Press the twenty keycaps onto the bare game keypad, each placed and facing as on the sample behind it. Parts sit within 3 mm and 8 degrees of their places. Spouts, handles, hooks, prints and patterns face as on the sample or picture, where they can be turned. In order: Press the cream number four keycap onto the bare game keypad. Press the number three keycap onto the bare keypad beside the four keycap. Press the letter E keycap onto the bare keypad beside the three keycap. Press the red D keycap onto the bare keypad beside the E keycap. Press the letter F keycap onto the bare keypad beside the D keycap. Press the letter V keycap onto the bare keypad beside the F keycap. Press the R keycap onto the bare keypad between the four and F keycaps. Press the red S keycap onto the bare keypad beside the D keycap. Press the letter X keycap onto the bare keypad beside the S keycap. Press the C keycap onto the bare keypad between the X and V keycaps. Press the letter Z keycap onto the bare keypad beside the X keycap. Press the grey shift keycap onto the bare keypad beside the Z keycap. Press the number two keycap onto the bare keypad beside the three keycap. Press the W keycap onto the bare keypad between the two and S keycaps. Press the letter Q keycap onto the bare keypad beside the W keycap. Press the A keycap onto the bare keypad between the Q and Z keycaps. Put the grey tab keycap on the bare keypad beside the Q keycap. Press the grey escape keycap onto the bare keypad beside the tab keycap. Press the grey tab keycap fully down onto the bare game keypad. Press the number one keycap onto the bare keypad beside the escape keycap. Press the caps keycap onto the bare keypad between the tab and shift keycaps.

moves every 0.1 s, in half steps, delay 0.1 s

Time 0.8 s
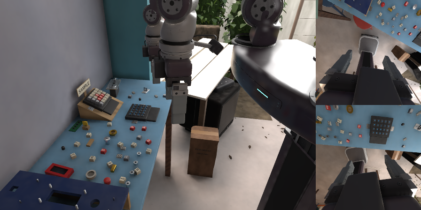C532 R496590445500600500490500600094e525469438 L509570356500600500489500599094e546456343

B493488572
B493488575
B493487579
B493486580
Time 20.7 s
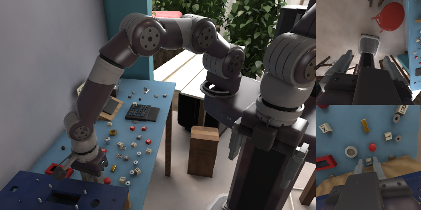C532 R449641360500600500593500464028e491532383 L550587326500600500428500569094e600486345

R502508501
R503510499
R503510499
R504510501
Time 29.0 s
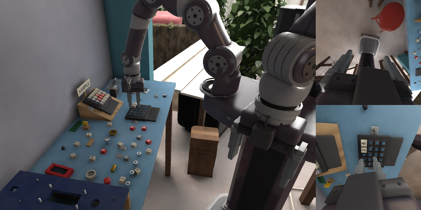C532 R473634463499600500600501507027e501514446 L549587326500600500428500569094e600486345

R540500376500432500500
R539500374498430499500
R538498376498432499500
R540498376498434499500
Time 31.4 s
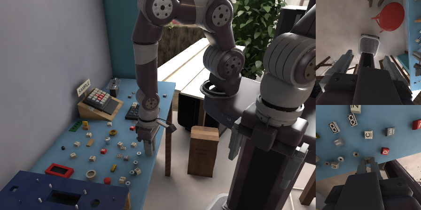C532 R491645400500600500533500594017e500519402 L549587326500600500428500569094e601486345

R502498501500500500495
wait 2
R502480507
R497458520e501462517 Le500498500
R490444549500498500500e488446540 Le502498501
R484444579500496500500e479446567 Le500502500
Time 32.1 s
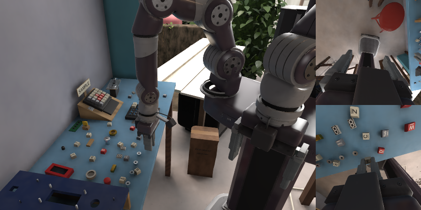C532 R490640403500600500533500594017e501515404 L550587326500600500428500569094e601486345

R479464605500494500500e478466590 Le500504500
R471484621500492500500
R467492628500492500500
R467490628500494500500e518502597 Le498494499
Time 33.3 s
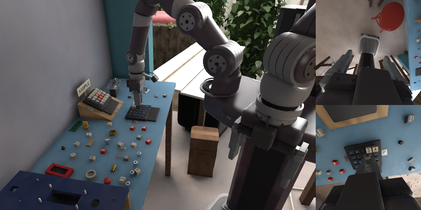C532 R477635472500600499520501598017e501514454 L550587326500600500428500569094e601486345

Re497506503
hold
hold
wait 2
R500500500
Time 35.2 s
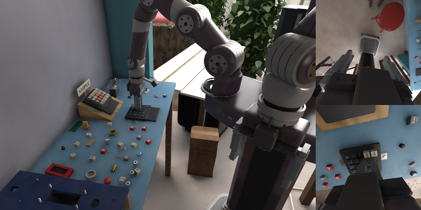C532 R476640472499600501520500598016e498519456 L550587326500600500428500569094e600486345

R503522499
hold
hold
hold
R503526499
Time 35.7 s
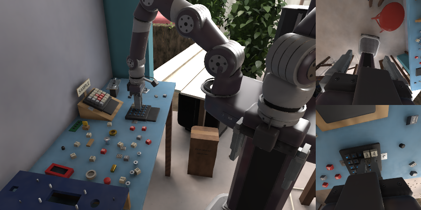C532 R476640472499600501520500598016e498519456 L550587326500600500428500569094e600486345

R503530499
hold
hold
hold
R503514499499500497507
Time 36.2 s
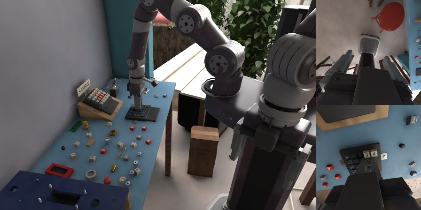C532 R476640472499600501520500598016e498519456 L550587326500600500428500569094e600486345

R503500499499500497510
R503498499498500499505
hold
hold
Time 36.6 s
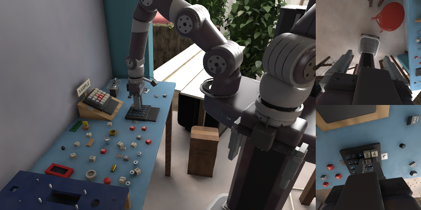C532 R476640472500600500520500598021e498518456 L549587326500600500428500569094e601486345

hold
R503496499
R500494500500500500506
R500484500
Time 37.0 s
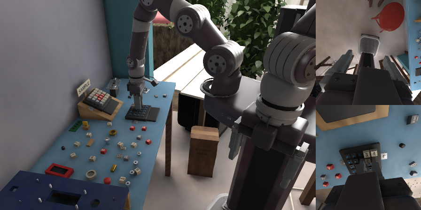C532 R477640472500600500520500598022e498518456 L550587326500600500428500569094e601486345

R503476499
R503482499
hold
hold
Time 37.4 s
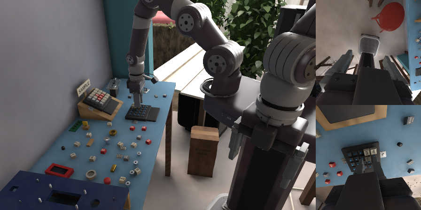C532 R477637472500600500520500598028e500516455 L550587326500600500428500569094e601486345

hold
hold
hold
R496498499500500500479
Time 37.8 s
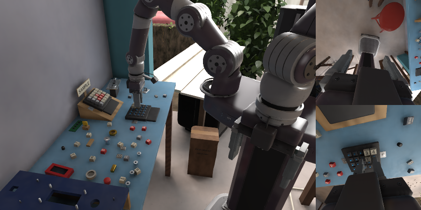C532 R476637472500600500520500598028e500516455 L550587326500600500428500569094e601486345

R491500501
R493504502
R497506501
R501514498
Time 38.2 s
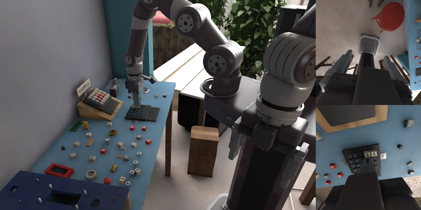C532 R475638473500600500520500598003e499517455 L550587326500600500428500569094e601486345

R503520499
R503518499
hold
hold
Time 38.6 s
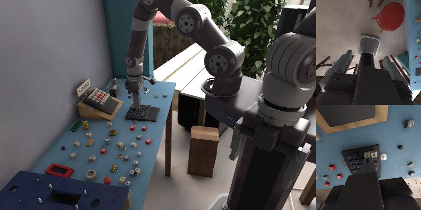C532 R475638473499600500520500598003e498518456 L550587326500600500428500569094e600486345

R505494491501496498500
R508474477501488498524
R515468450500474500500
R525478420500458500500
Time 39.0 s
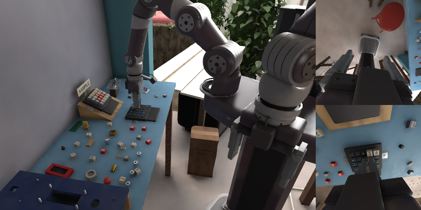C532 R475636470500600501513499599026e499515453 L549587327500600500428501569094e601486345

R532490395500444500500
R534496381498434499500
R536498377498432499500
R536500375498432499500
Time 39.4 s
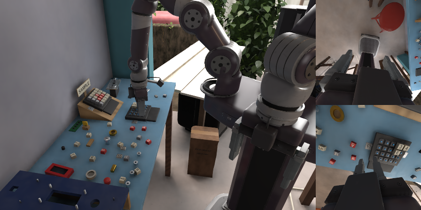C532 R481634446500600501471499596027e499509441 L550587326500600500428500569094e601486345

R538500378498432499500
R534500387498436499500
R528512410500450500500
R520524441500466500500
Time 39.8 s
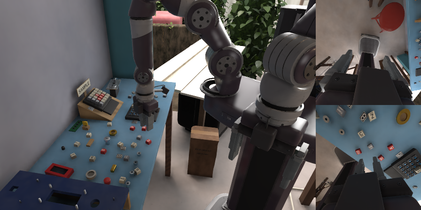C532 R488634421500600500430500571027e497507422 L550587326500600500428500569094e601486345

R510528470500482500500
R502524488
R501514498
hold
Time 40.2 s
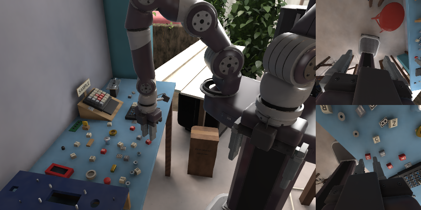C532 R490640415500600500422500563027e493512414 L549587326500600500428500569094e601486345

R504498501
hold
hold
hold
R502516501500498500500
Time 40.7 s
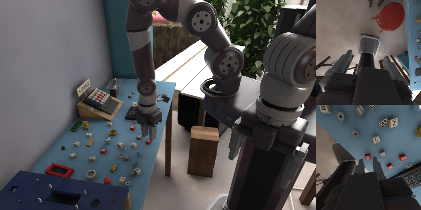C532 R490640415500600500422500563027e492513414 L550587326500600500428500569094e601486345

R504530501500496500500
R504526501
R500512500499498502485
hold
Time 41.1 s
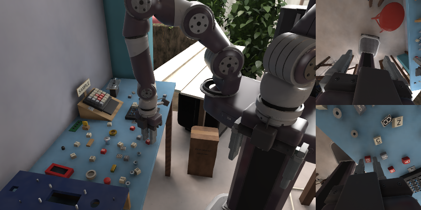C532 R490645415500600500421500562027e489518414 L549587326500600500428500569094e601486345

hold
hold
R503498499500502500495
hold
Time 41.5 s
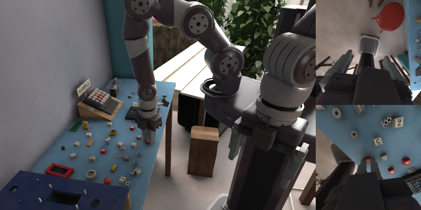C532 R490646415500600500421500561017e489518415 L550587326500600500428500569094e601486345

R502498501500500500500
hold
hold
R502480505500504500500
R501460517500510500500
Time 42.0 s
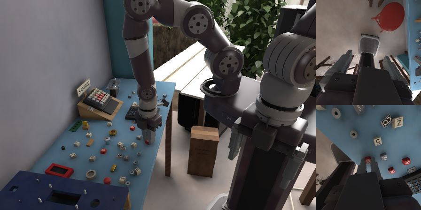C532 R490645415500600500421500562017e489518415 L549587326500600500428500569094e601486345

R495444545500524500500
R490444573500542500500
R485464599500556500500e541472577 Le500498500
R481484616500568500500e531496589
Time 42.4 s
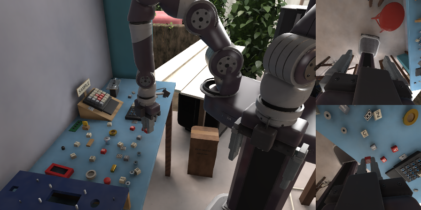C532 R489636424500600500434500575016e496509423 L550587326500600500428500569094e600486345

R478496626500572500500
R479500630503574499500
R481500624503572499500
R484500615502566501500
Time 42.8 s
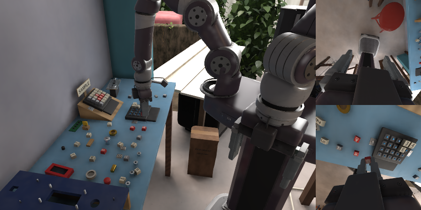C532 R484634451500600499479501598016e501509442 L549587326500600500428500569094e601486345

R489502589502550501500
R491506558502532501500
R497510528502518501500
R499510510
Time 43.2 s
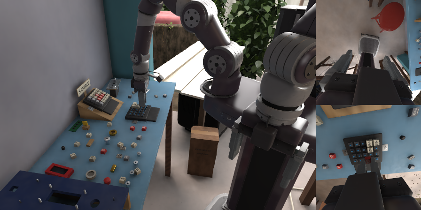C532 R482635470500600499516501599017e503513453 L550587326500600500428500569094e601486345

hold
hold
hold
R503508499500500500490
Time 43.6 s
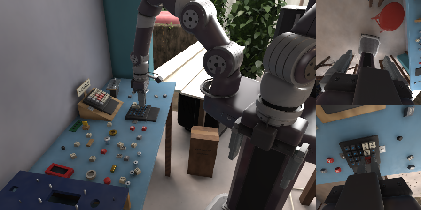C532 R481636471500600500520500598017e503514455 L550587326500600500428500569094e601486345

R504518499
R502518501
R502514501
R503516499
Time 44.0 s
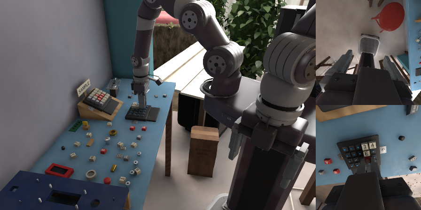C532 R481639471500600500520500598016e502517456 L550587326500600500428500569094e601486345

R503522499
R502518501
hold
hold
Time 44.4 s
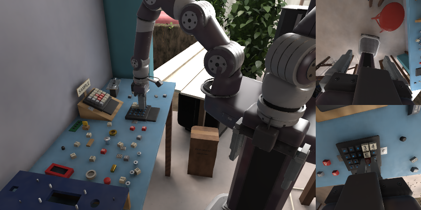C532 R481640471500600500519500598016e501518456 L550587326500600500428500569094e600486345

R502510501500500500512
R502502501
R502500501
R502498501
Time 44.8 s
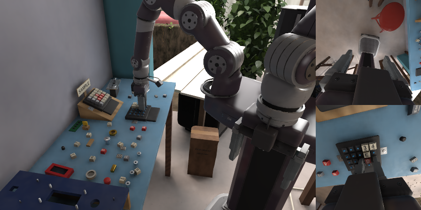C532 R481640471500600500519500598028e501518456 L550587326500600500428500569094e601486345

hold
R501494498500502500500
R496478494500508500500
R487464487500518500500
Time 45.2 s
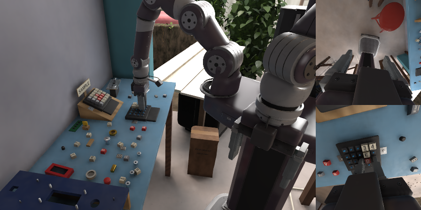C532 R481640471500600500521500598028e501517456 L550587326500600500428500569094e601486345

R464466471500542500500
R438478453500568500500
R413490439500592500500
R402496428500606500500
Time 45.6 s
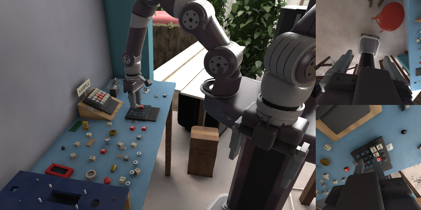C532 R471634464500600501556499583028e499514449 L550587326500600500428500569094e601486345

R399500423500610500500
R408500430499604502500
R426512443499582502500
R450524462499556502500
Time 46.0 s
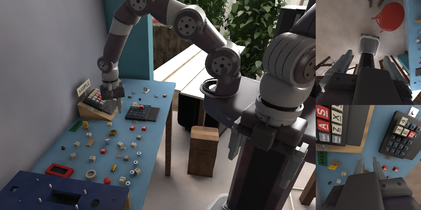C532 R450634449501600501598499520028e490519438 L549587326500600500428500569094e601486345

R475528481499530502500
R492524493499512502500
R501512498
R503502499
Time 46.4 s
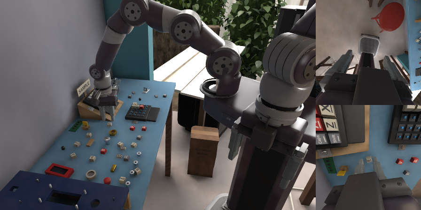C532 R445640446501600501600499500028e485526434 L549587326500600500428500569094e601486345

hold
hold
R502516501499498502500
R501532503499496502500
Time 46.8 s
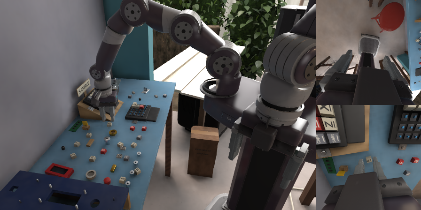C532 R445640446500600501600500501028e485526434 L550587326500600500428500569094e601486345

R502528501500496500500
R502512501500498500484
hold
hold
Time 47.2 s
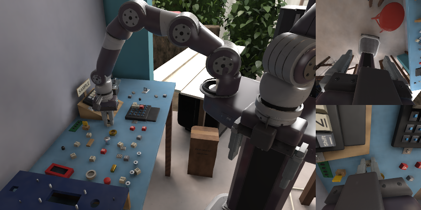C532 R445645446500600500600500503017e483530435 L549587326500600500428500569094e601486345

hold
hold
hold
R508480507500502500500
R520458515500504500500
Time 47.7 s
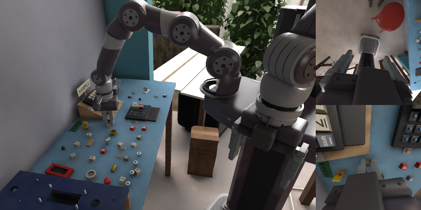C532 R445645446500600500600500503017e483530435 L549587326500600500428500569094e601486345

R544444538500508500500
R569442559500512500500
R586462576500514500500
R598486584501516498500
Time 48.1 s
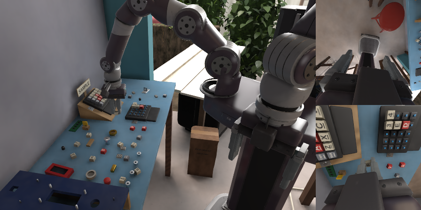C532 R455634455499600500600501496017e490520440 L550587326500600500428500569094e601486345

R597498586501518498500
R592500582501518498500
R576504568501514498500
R556508547501510498500
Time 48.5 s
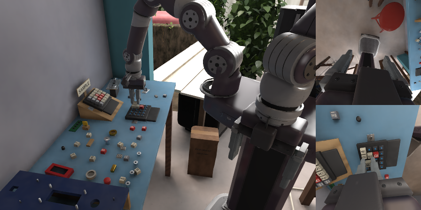C532 R475634473499600499599501484017e501515452 L550587326500600500428500569094e601486345

R531510526
R514510509
R504506501
hold
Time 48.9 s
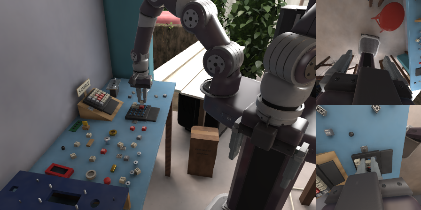C532 R481636478500600500598500481017e504516458 L550587326500600500428500569094e601486345

hold
hold
R503508499500500500490
R503516497
R503518499
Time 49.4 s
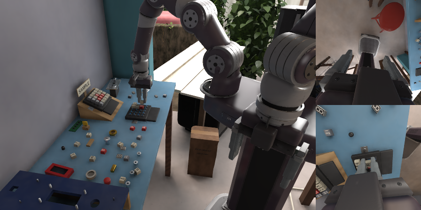C532 R481637478500600500598500481017e504517458 L550587326500600500428500569094e601486345

R502514501
R503516499
R503518499
R503518499
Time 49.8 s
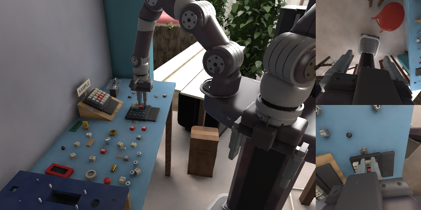C532 R481640478500600500598500481016e503519459 L550587326500600500428500569094e601486345

hold
hold
R503510499501500498511
R503502499
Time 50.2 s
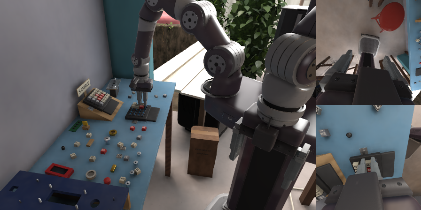C532 R481640478499600500598501481016e503519459 L550587326500600500428500569094e600486345

R501500498
R501498498
hold
R501494498
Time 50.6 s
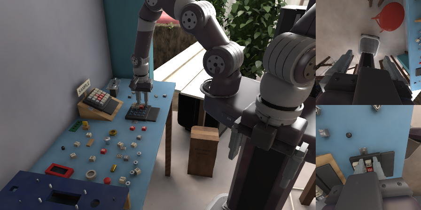C532 R481640478500600500598500481027e503519459 L550587326500600500428500569094e601486345

R496478492500502500500
R487464481500506500500
R471466456500512500500
R452478431500516500500
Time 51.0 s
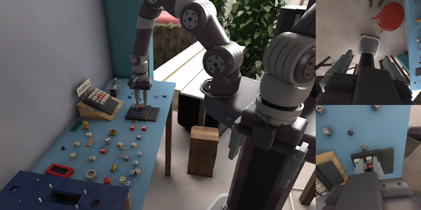C532 R480636476500600500598500479027e503516456 L550587326500600500428500569094e601486345

R436490410500520500500
R429496400500524500500
R426498396498526499500
R424498394497526501500
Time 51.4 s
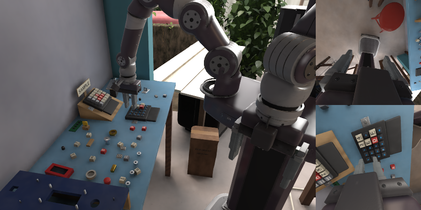C532 R466634459500600501594500465027e496515443 L550587326500600500428500569094e601486345

R424498394499526502500
R424500394499526502500
R422500393497526501500
R422498393497524501500
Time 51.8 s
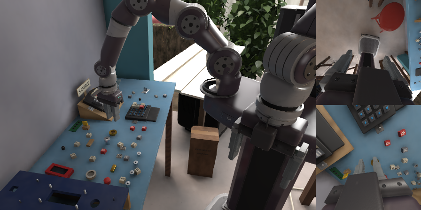C532 R450634436501600501585500447027e488519428 L550587326500600500428500569094e601486345

R424498394499524502500
R424498396499526502500
R425498398497526501500
R430500402497524501500
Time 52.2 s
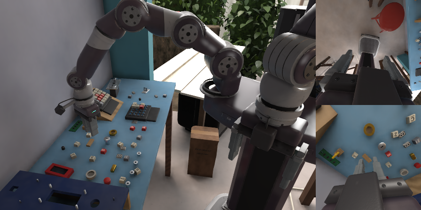C532 R432634414501600501573500432027e482527414 L549587326500600500428500569094e601486345

R445512420499518502500
R462524445499512502500
R479528469499508502500
R493524489
